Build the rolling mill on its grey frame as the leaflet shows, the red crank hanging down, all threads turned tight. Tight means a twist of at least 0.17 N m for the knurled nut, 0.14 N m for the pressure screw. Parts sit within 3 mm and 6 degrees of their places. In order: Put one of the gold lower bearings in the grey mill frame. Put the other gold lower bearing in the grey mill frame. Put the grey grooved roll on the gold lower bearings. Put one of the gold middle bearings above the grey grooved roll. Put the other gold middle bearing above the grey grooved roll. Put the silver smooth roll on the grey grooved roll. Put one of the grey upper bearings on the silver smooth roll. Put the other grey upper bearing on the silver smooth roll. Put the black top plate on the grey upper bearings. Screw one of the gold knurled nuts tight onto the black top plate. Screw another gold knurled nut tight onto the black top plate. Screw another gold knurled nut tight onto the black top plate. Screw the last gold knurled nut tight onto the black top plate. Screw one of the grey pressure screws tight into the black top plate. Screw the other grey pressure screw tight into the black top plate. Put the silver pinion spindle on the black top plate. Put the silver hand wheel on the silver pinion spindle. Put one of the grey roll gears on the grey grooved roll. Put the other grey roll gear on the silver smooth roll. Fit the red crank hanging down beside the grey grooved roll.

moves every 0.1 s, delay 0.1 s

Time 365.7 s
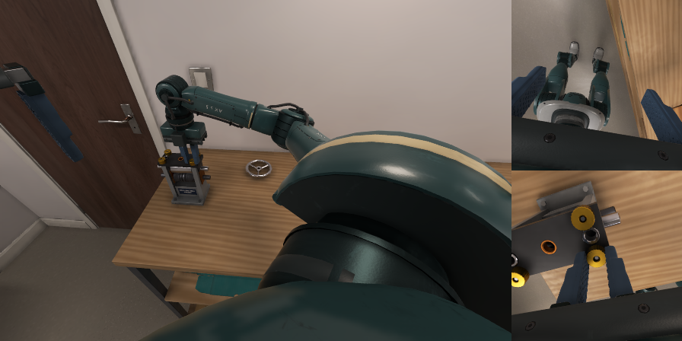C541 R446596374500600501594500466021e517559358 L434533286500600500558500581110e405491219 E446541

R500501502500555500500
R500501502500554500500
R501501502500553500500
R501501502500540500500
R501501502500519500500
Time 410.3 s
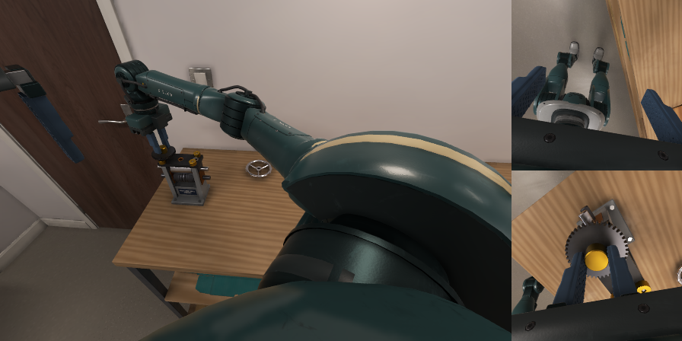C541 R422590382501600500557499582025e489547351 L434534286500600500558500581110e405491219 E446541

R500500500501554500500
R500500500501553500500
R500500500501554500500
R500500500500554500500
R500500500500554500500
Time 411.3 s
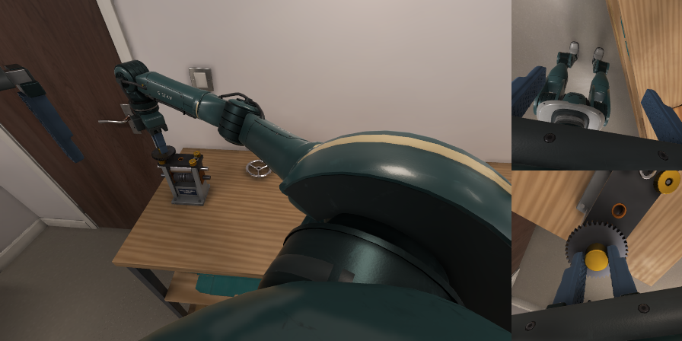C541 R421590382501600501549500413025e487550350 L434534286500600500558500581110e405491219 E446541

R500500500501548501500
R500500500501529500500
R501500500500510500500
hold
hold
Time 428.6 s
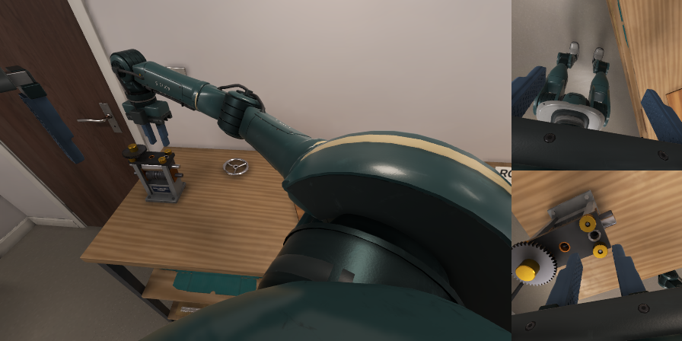C541 R422584382500600500597500475035e488545351 L434534286500600500558500581110e405491219 E446541

hold
hold
R508502501500499500500
R518503501500497500500
R532506502500495500500
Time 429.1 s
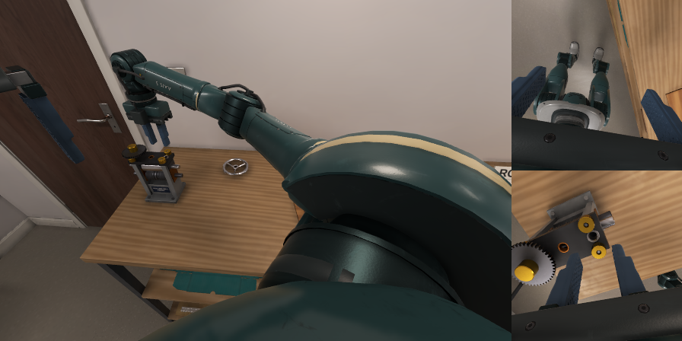C541 R424585382501600501597500477035e492547353 L434534286500600500558500581110e405491219 E446541

R544508503500493500500
R555511504500491500500
R560512504499489500500
R563512503499489500500
R564512503500489500500
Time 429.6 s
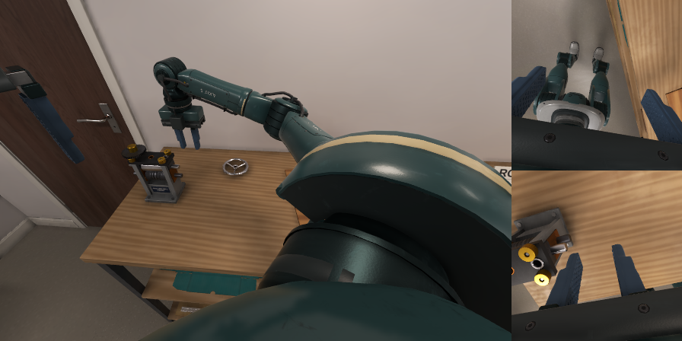C541 R451590383500600501600500493035e523553359 L434534286500600500558500581110e404491219 E446541

R564512504500489500500
R563512504499489500503
R563512504499490500500
R563512504500490500500
R563512503500490499500
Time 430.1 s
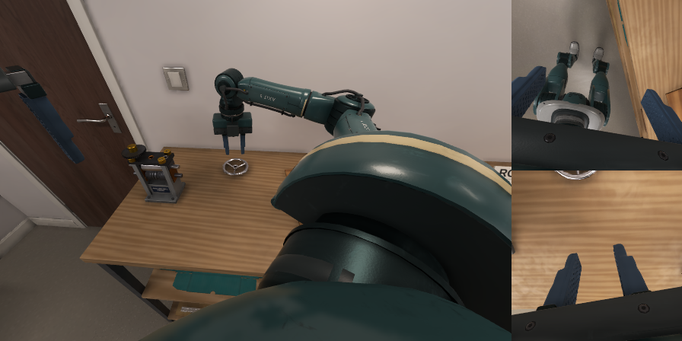C541 R486597385500600500599500513038e557546353 L434534286500600500558500581110e405491219 E446541

R563512503500490499500
R564511504500490500500
R564511504500490500500
R564512503500490500500e527472473
R563512503500490500500
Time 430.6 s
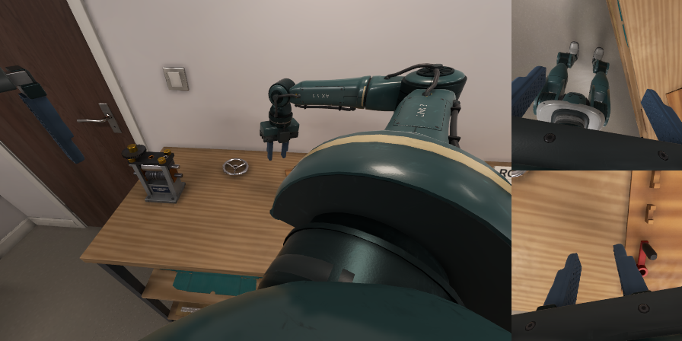C541 R520603387500600500595500532038e578528339 L434534286500600500558500581110e404491219 E446541

R563512504500490500500
R564512504500489499500
R564512504500489499500
R564511503500490500500e512496483
R564511503500490500500
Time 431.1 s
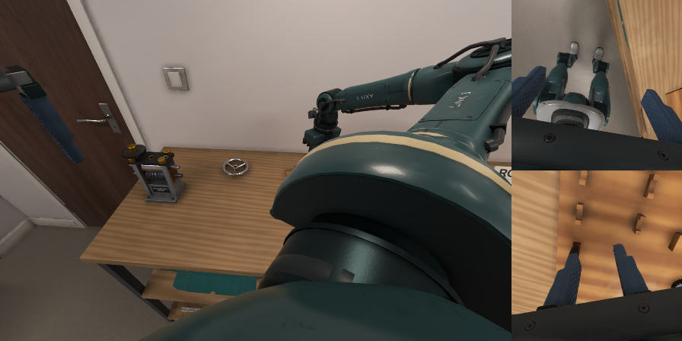C541 R555610389500600500587500549038e585521328 L434534286500600500558500581110e405491219 E446541

R563512503501489500500
R563512504501489499500
R563512503500490499500
R563512503500490499500
R562512503500489499500
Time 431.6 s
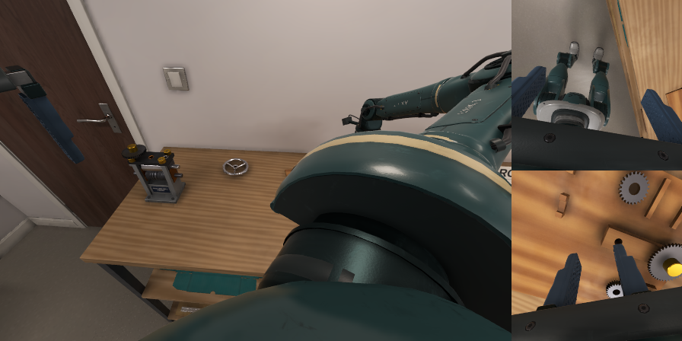C541 R590617390500600500577500564038e588525325 L434534286500600500558500581110e405491219 E446541

R556511503500490500500e500525506
R549509503500492500500
R536507502500494499500
R523504501500496499500
R511502501
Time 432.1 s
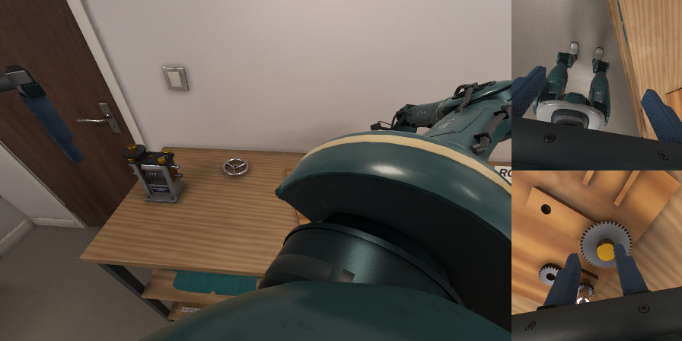C541 R615622392500600500566500575038e587537330 L434534286500600500558500581110e404491219 E446541

hold
hold
hold
R501502500
R501505499
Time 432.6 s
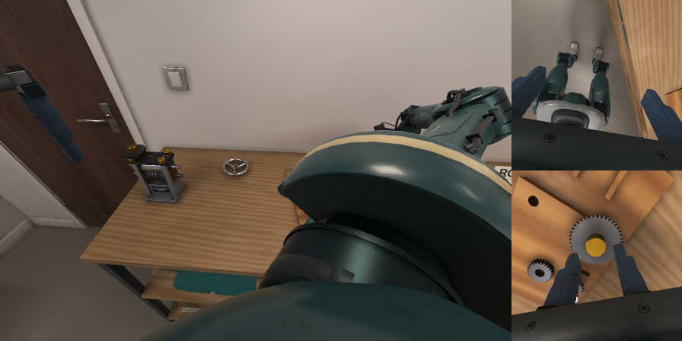C541 R617622392500600500566500575038e586538330 L434534286500600500558500581110e405491219 E446541

R500509500
R500513500
R500515500501499499500
R500514500
R500510500500500500500
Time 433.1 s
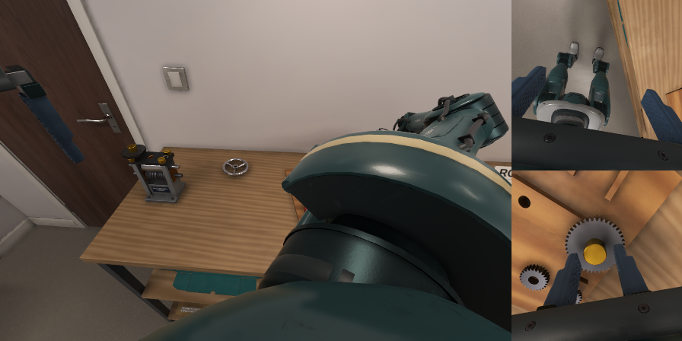C541 R617629392501600501565499576038e585541332 L434534286500600500558500581110e405491219 E446541

R500506500
hold
hold
R500500500500500500472
hold
hold
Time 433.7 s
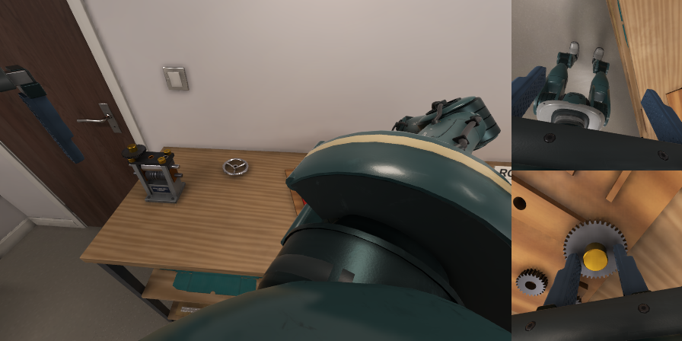C541 R617630392500600500565499576032e585542332 L434534286500600500558500581110e405491219 E446541

hold
hold
hold
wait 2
R500497500
R500493500
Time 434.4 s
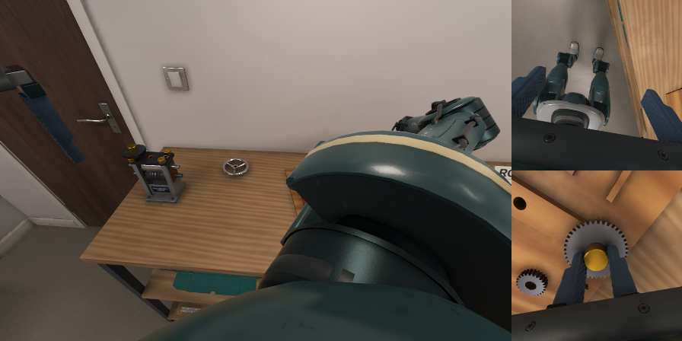C541 R617630392500600500565500576025e585542332 L434534286500600500558500581110e405491219 E446541

R501488500
R499483500
R493480499500498500500
R486479499500496500500
R472480499500492500500
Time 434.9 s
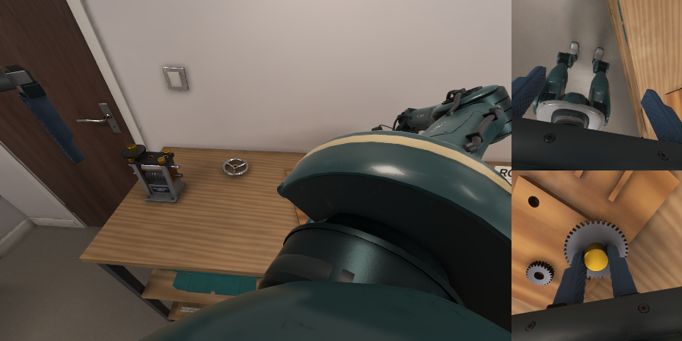C541 R614622391501600500563499578025e587535329 L434534286500600500558500581110e404491219 E446541

R458482499500488500500
R445483498500484501500e506480487
R438484497500482501500
R435485497500481501500
R434486497500481501500
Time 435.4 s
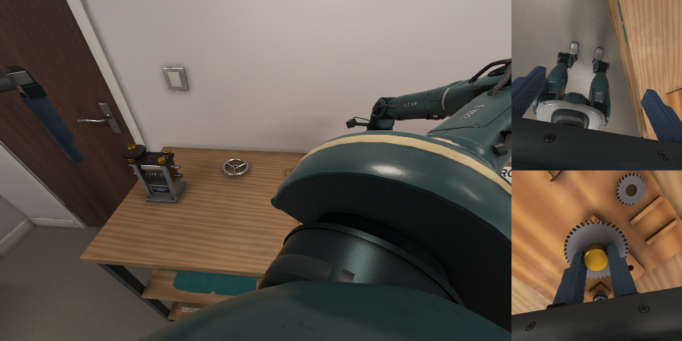C541 R585613390501600501537499593025e589523323 L434534286500600500558500581110e404491219 E446541

R434485498500481500500
R434485497499480500500e494500509
R434486497499480501500e493505512
R434486497500481501500e491508515
R434486497500481501500e488511519
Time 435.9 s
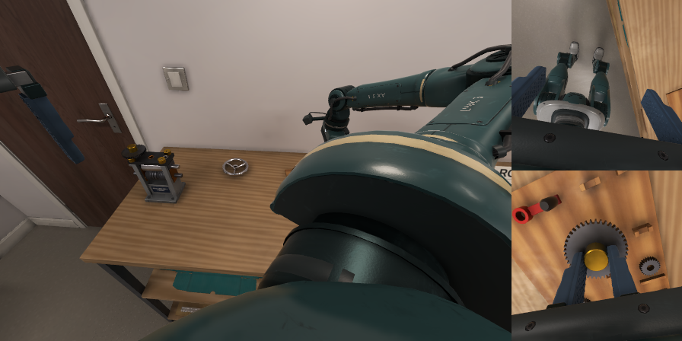C541 R549605389501600500501500600025e585523329 L434534286500600500558500581110e405491219 E446541

R434485497500481501500e485516523
R435485497500481501500
R435485497500481500500
R435486497500481500500
R434486497500481501500
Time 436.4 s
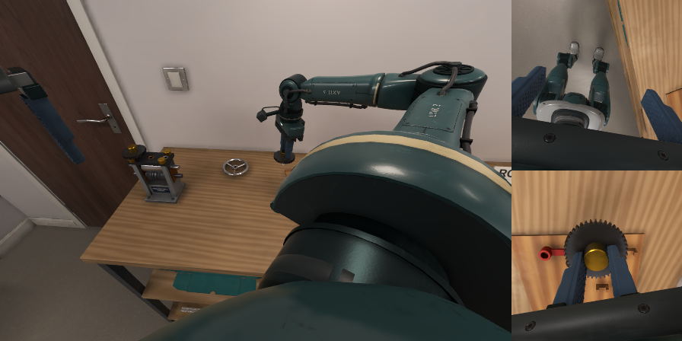C541 R514598387500600500465500594025e574534343 L434534286500600500558500581110e404491219 E446541

R435485497500481501500
R435485497500481500500
R435486497500481500500
R434486497500481501500
R435485497500481501500
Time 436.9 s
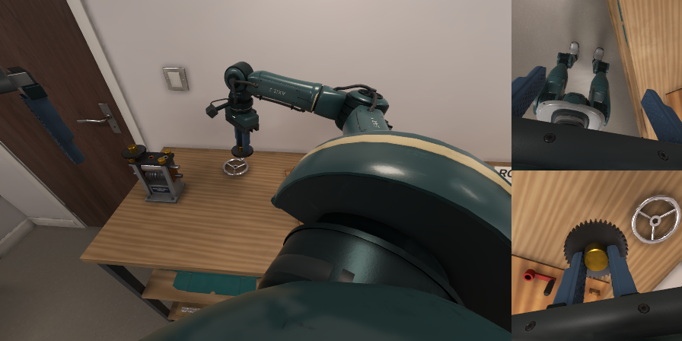C541 R478591386500600500434500575025e546549357 L434534286500600500558500581110e405491219 E446541

R434485497500480501500
R434485496500480500500
R435486496500481500500
R435487497501481501500
R437488497501482501500
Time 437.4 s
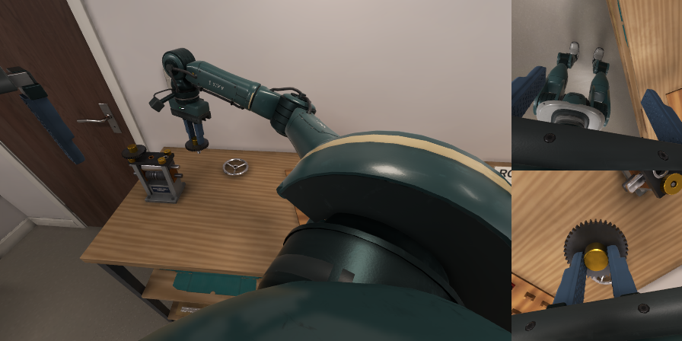C541 R442583384500600499411500546025e510549358 L434534286500600500558500581110e405491219 E446541

R445492497501484501500
R455497498501486501500
R471501500500491501500
R484503500500496501500
hold
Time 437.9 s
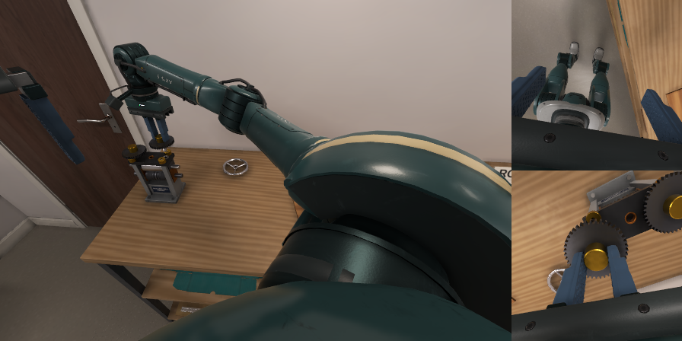C541 R421582383499600499404499526025e488543351 L434534286500600500558500581110e405491219 E446541

R499501501500499500500
hold
hold
R500500499501501500500
R500503499502501500500
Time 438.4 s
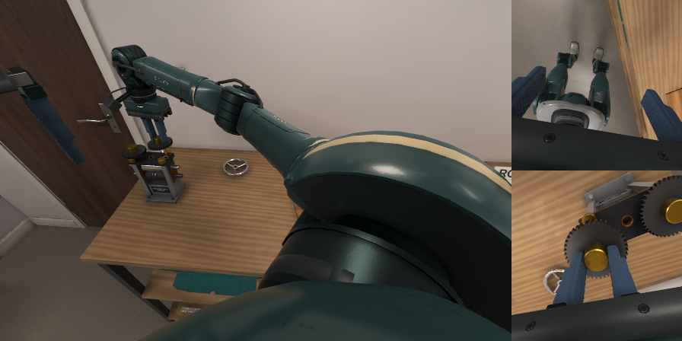C541 R421583383499600500403499526025e487543350 L434534286500600500558500581110e405491219 E446541

R500507499
R500510499501500500500
R500511499
R500510500501500500500
R500508500
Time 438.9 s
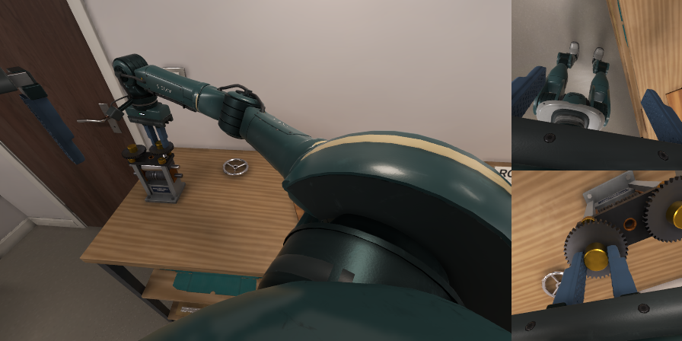C541 R421588383499600502403499526025e488546351 L434534286500600500558500581110e405491219 E446541

R500507500
R500504500
R500502500
hold
hold
R500500499500523500500
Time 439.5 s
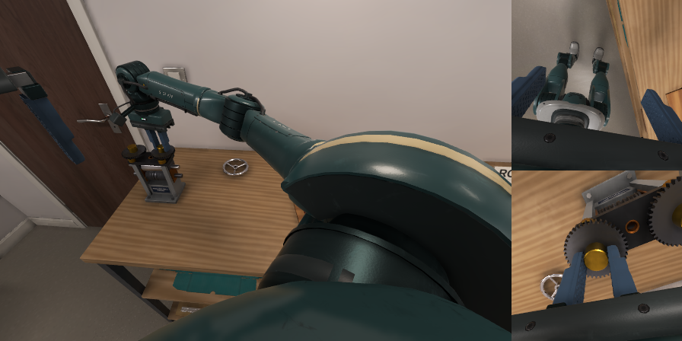C541 R421591383500600502404499526025e488547351 L434534286500600500558500581110e404491219 E446541

R500500499499546501500
R499500499499554501500
R499500500499555501500
R499500500500555501500
R498500500500555502500
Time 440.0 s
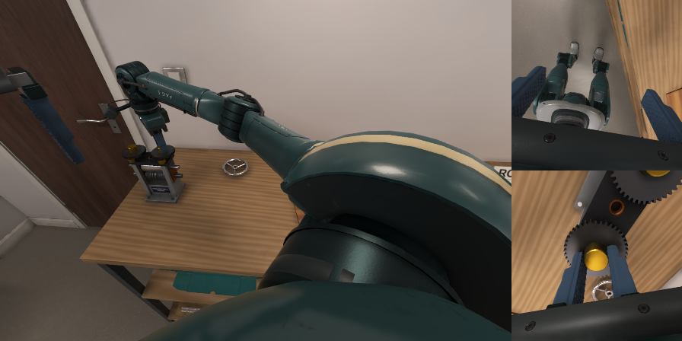C541 R421591383501600502456499590025e487548350 L434534286500600500558500581110e404491219 E446541

R498500501500554502500
R498500501500555502500
R498500502500555502500
R498500502500555502500
R498501503501555502500
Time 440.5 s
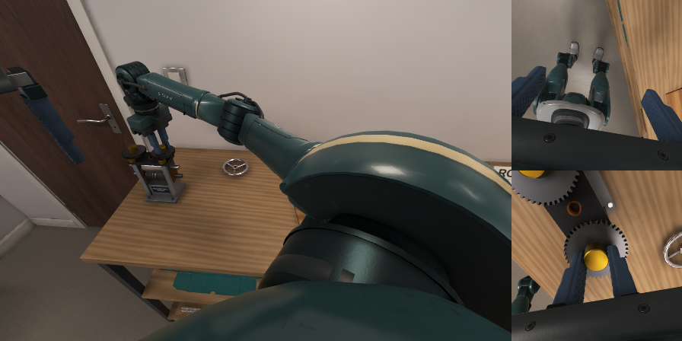C541 R421591383500600501554499584025e487550350 L434534286500600500558500581110e404491219 E446541

R498501503501555502500
R499501503500555502500
R499501504500555502500e499507498
R499501504500555502500
R500501504501556502500
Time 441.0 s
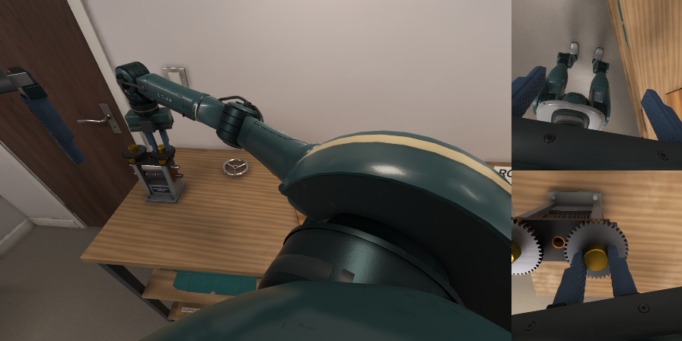C541 R421591383500600501600500497025e486552349 L434534286500600500558500581110e404491219 E446541

R500501504501556502500
R501501504500555502500
R501501503500555502500
R502501503501555501500
R502501503501555501500
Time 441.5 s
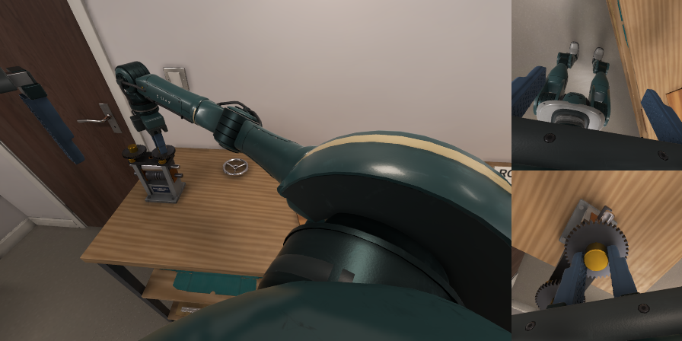C541 R420591383499600502548502413025e485553348 L434534286500600500558500581110e405491219 E446541

R502501502501552501500
R503501502501533500500
hold
R503501501501502500500
hold
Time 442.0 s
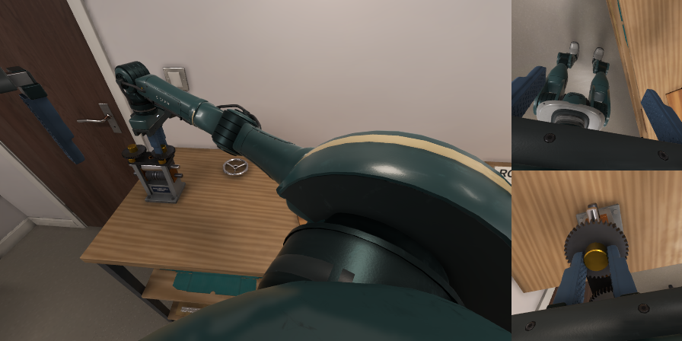C541 R420591383499600502491502400025e485554348 L434534286500600500558500581110e405491219 E446541

hold
R501499500500500500500
hold
hold
hold
R500499500500500500500
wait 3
R500499500500500500510
R500500500500500500507
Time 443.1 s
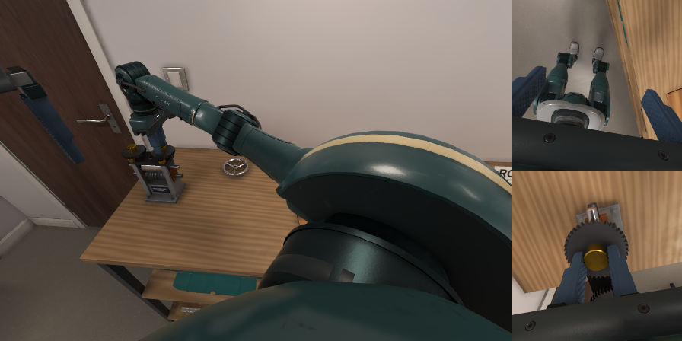C541 R420591383499600502490502401025e485554347 L434534286500600500558500581110e405491219 E446541

hold
hold
hold
R501501500500484499500
R502502501501460498500
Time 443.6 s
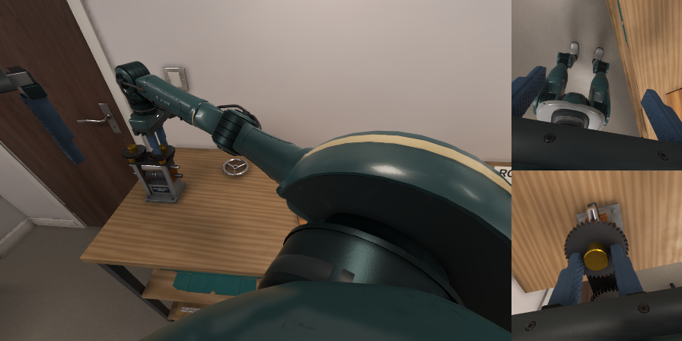C541 R420591383499600502492502400032e485554348 L434534286500600500558500581110e405491219 E446541

R502501501501446498500
R501500500501443499500
R500500500500442499500
R500500501500442499500
R500499500501442499500
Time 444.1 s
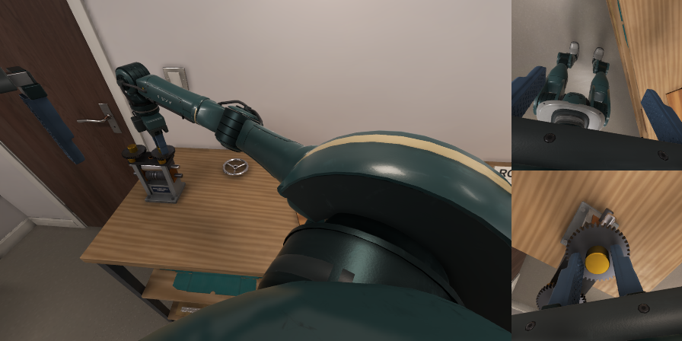C541 R421591383500600503581501441032e486552349 L434534286500600500558500581110e404491219 E446541

R500500500501442499500
R500500500500442499500
R500499500500443499500
R500499500501442500500
R500500500501442500500
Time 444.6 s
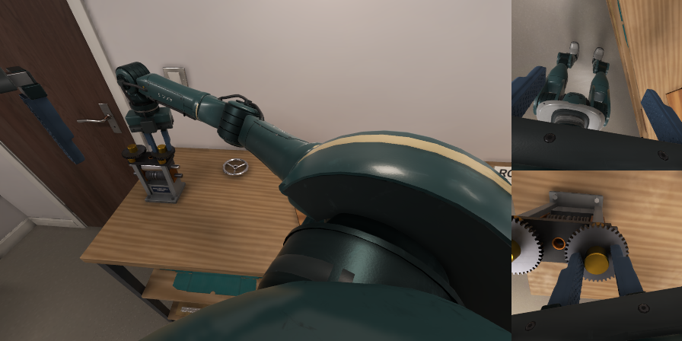C541 R421591383499600503590499543032e488550350 L434534286500600500558500581110e405491219 E446541

R500500500500442499500
R499500499500442498500
R499499499501442499500
R500499500501442500500e501501501
R501500500500442499500
